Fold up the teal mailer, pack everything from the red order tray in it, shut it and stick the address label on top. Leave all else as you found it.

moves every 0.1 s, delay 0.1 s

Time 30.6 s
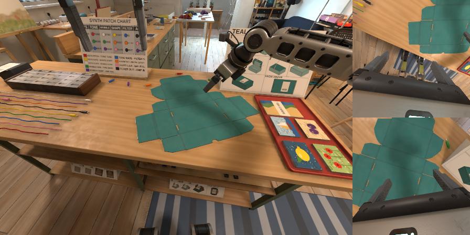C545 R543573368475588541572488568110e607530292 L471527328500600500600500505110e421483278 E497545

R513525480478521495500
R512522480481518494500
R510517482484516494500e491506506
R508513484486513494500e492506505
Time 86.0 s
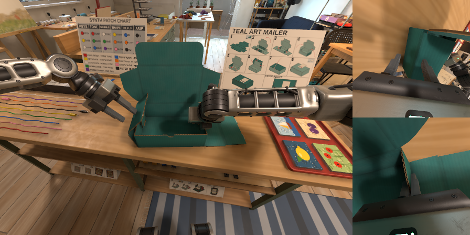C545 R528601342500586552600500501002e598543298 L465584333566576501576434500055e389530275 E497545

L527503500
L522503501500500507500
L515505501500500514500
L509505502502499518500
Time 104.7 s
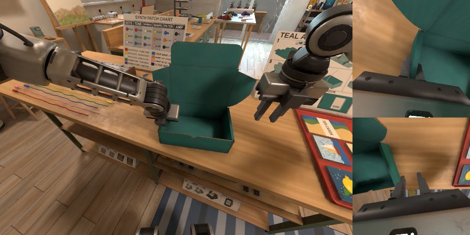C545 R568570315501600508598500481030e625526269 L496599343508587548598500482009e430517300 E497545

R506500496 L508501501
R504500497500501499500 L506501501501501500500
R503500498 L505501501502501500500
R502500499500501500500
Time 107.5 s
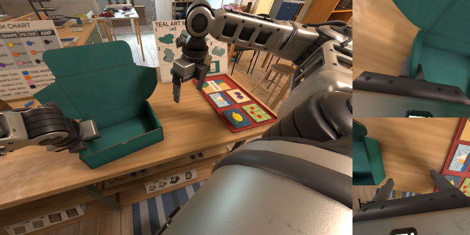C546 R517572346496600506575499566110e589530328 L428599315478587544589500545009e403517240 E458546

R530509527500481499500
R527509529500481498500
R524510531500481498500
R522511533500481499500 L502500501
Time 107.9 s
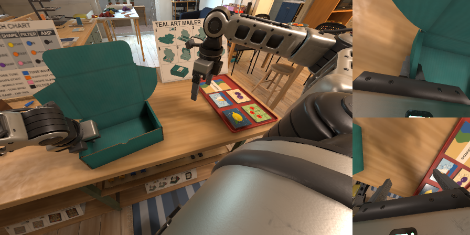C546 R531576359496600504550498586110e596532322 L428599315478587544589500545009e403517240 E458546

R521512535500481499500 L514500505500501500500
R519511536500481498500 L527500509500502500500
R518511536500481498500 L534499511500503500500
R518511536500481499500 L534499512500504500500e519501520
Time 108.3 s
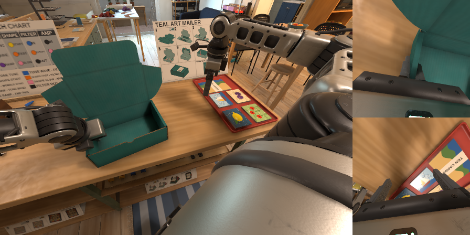C546 R540581374497600502524499597110e593532324 L436599318479587544590500543009e408518245 E458546

R519512536500481499500 L533500511500503500500e520500519
R519512536500481498500 L534500511500503500500
R518511536500481498500 L534499511500503500500
R518511536500481499500e479498514 L534499511500503500500e511504509
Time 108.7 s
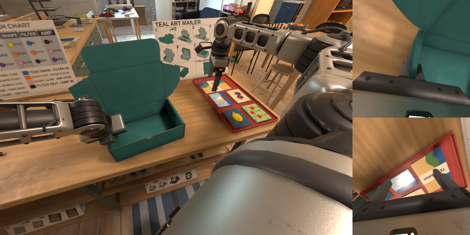C546 R548586389498600500496500600110e587533329 L451599323481587545592500539009e417519253 E458546

R518511537501481499500e475498516 L533499511500503500500e522504516
R517510535501482499500e472500516 L531500511500503500500e523501515
R510507521500489499500 L520500507
R503502507 L507500502
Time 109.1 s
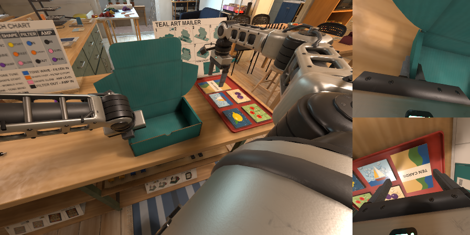C546 R556591404499600499471501596110e576533335 L464599327482587545594501535009e425521259 E458546

hold
R500500500501500500500
hold
hold
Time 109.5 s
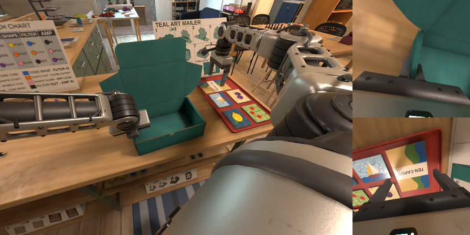C546 R556591404500600500469500595110e577533335 L465599327483587545594500535009e425521259 E458546

hold
hold
R499499500
L500499500
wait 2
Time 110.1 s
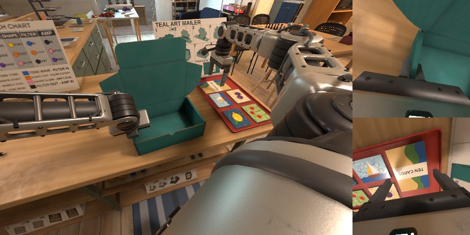C546 R556591404500600500469500595110e577533335 L465599327482587545594501535009e425521259 E458546

hold
R499512499
R499523499
R499525499
R500519500
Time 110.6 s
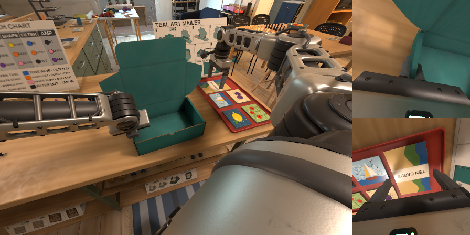C546 R556597404500600500469500595110e576535335 L465599327482587545594501535009e425521259 E458546

R500511500
hold
hold
hold
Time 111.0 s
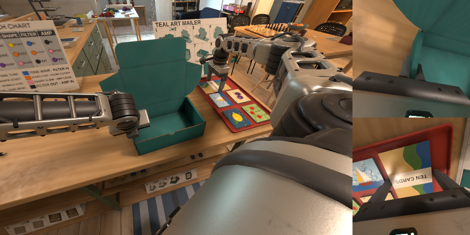C546 R556601404500600500469500595110e576536336 L465599327482587545594501535009e425521259 E458546

R500499500500500500488
hold
hold
hold
R501495500
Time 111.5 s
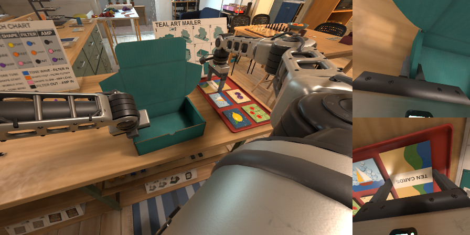C546 R555601404500600500469500595104e576536336 L465599327482587545594501535009e425521259 E458546

R501488500
R500484500
R499483500
R499486500
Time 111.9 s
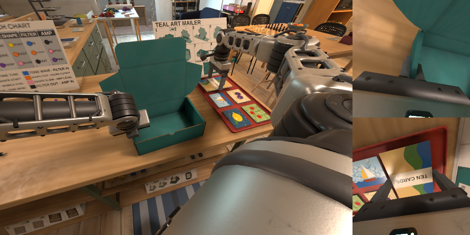C546 R556595404500600500469500595104e577534335 L465599327482587545594501535009e425521259 E458546

R500493500
hold
hold
R500478500
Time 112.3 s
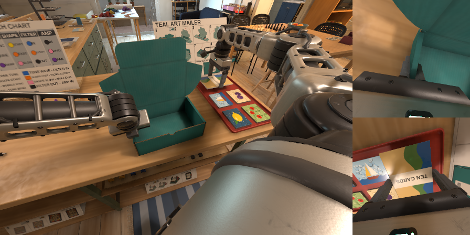C546 R556594404500600500469500595104e577534335 L465599327482587545594501535009e425521259 E458546

R500457497
R502454485500499500500
R504465471500498500500
R506479459500497500500
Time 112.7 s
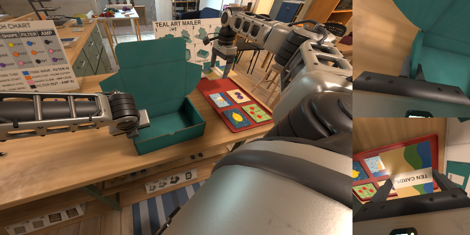C546 R556577398500600501468499595104e584530331 L465599327482587545594501535009e425521259 E458546

R506490451499496500500
R507496447499495500500
R507497446499495500500
R507497446499496500500e529510467 Le500500500
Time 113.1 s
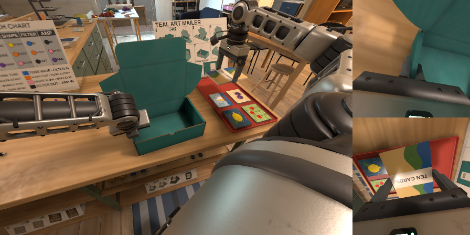C546 R559573376500600501462499592104e600532318 L465599327482587545594501535009e425521259 E458546

R505497447499496500500e524512468
R500497447498496501500e520510471
R493497448498496500500e515509475
R480498454499497500500
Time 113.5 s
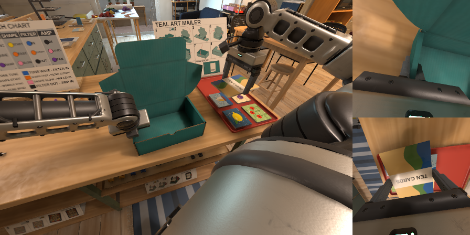C546 R559572354500600501457499590104e608537305 L465599327482587545594501535009e425520259 E458546

R466499463499498500500
R456501473
R450501481499499501500
R448501484
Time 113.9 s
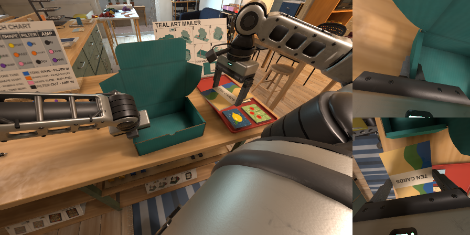C546 R542572342501600501455500589104e605535311 L465599327482587545594501535009e425521259 E458546

R448500485
R448500485
R448500485
R448501485
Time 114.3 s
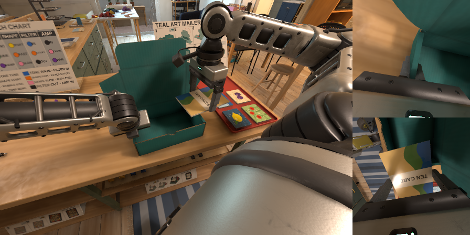C546 R520572336500600500455500589104e590530327 L465599327482587545594501535009e425521259 E458546

R450503487
R455514490
R464527494
R478537499
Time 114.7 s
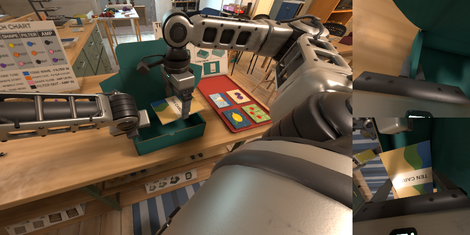C546 R501578331500600500455500589104e572529337 L465599327482587545594501535009e425521259 E458546

R491541502e491508503
R498541502
R500537502
R500531501
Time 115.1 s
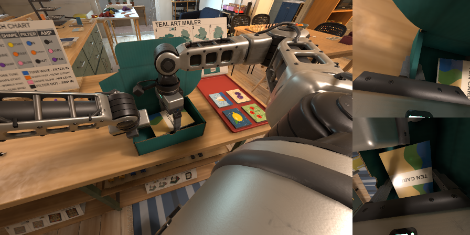C546 R498595332500600500455500589104e570532338 L465598327482587545594501535009e425520259 E458546

R501523500
R501511500
R501503500
R500500500
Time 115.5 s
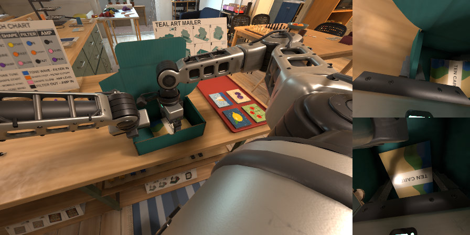C546 R498601332500600500455500589104e569534338 L465599327482587545594501535009e425520259 E458546

hold
R500500500500500500510
R500498500
R500496500
R500493500
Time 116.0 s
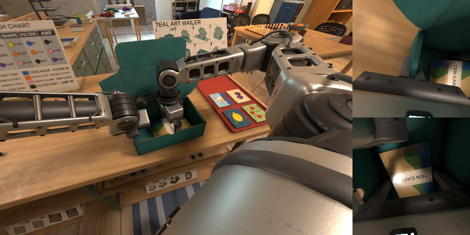C546 R498600332500600500455500589110e569534338 L465599327482587545594501535009e425520259 E458546

R501489500
R503473501
R505458502
R511454503500504499500
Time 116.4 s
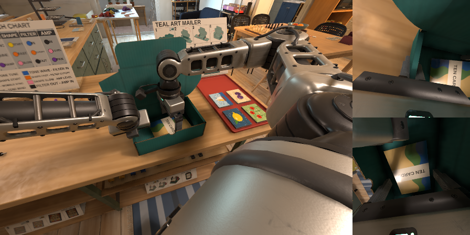C546 R499589332499600500455499589110e572531338 L465599327482587545594501535009e425520259 E458546

R517461503500509499500
R522476503499514500500
R526490504499517500500
R527497504500518500500
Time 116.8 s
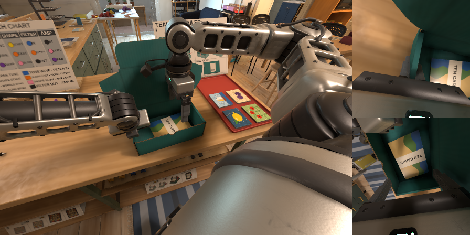C546 R508578334500600500472500596110e580529333 L465599327482587545594501535009e425520259 E458546

R526498503500518500500
R526498504500518500500
R526499504500518499500
R526499504500519499500
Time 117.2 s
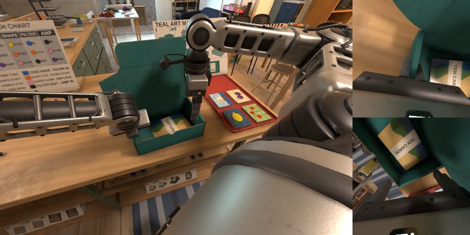C546 R520577335500600500499500600110e591531326 L465599327482587545594501535009e425520259 E458546

R526499504500519500500
R526499503500518500500
R526499503500518500500
R526500504500518500500
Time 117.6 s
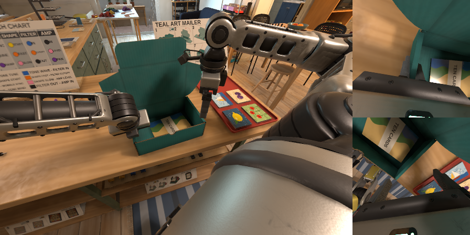C546 R531576337499600500527500596110e600533317 L465599327482587545594501535009e425520259 E458546

R526501504500518499500e516507479
R526502504500518499500e514508480
R525503504500518500500e514508479
R524505503500518500500
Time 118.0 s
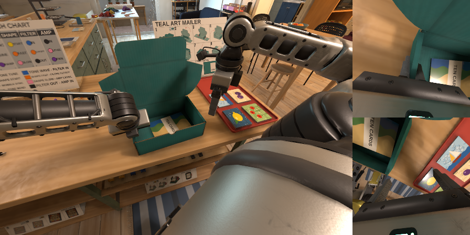C546 R542577339500600500552500585110e607536308 L465598327482587545594501535009e425520259 E458546

R524507503500518500500
R523509503500518499500
R523511503500518500500
R522513503500518500500
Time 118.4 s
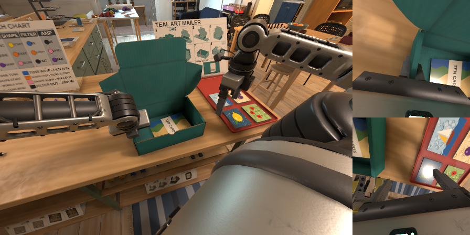C546 R552581340500600500573500568110e611537300 L465599327482587545594501535009e425520259 E458546

R522514503500518500500
R522514503500518500500e505505484
R522514503500518500500
R522514503500519500500
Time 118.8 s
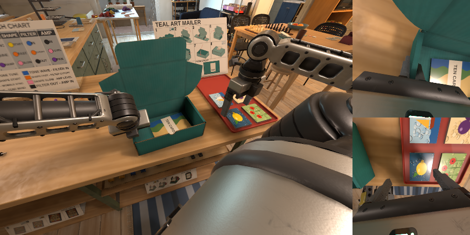C546 R562587341500600500589500546110e614538292 L465598327482587545594501535009e425520259 E458546

R520513503500517500500
R513509502500510500500
hold
hold
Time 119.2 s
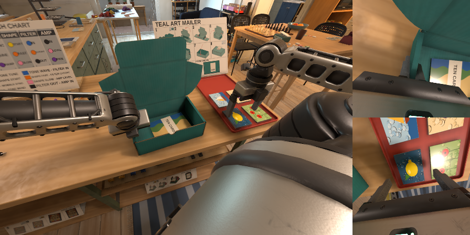C546 R568591342500600500595500531110e615538288 L465598327482587545594501535009e425520259 E458546

R499499500500500499500
hold
R500500500500500500500
hold
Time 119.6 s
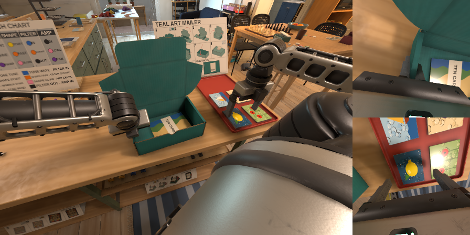C546 R567591342500600500595500531110e615538288 L465598327482587545594501535009e425520259 E458546

hold
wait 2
R499506502500500500476
R499512504
R499515506
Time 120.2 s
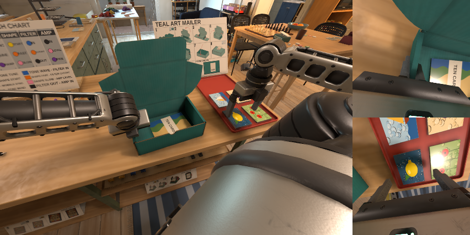C546 R567592342500600500595500531108e615538289 L465598327482587545594501535009e425520259 E458546

R499514505
R500515503e500503501
R500515501
R500509500
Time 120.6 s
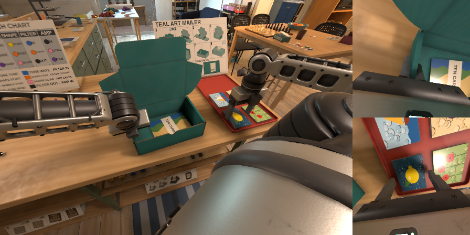C546 R567599344500600500595500531086e615539291 L465599327482587545594501535009e425520259 E458546

R500503500
R500500500
hold
R500500500500500500482
hold
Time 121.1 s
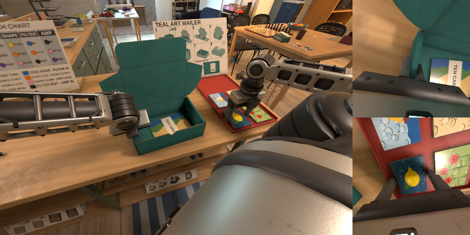C546 R567601344500600500595500531085e615539291 L465599327482587545594501535009e425521259 E458546

hold
hold
R500498500
R500486500
R500475500
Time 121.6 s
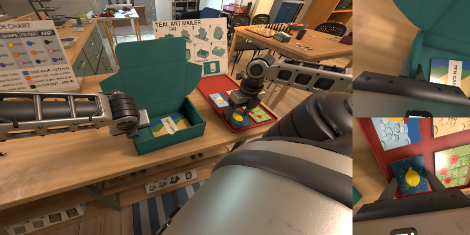C546 R567600344500600500595500531074e615538291 L465599327482587545594501535009e425521259 E458546

R500480499
hold
hold
hold
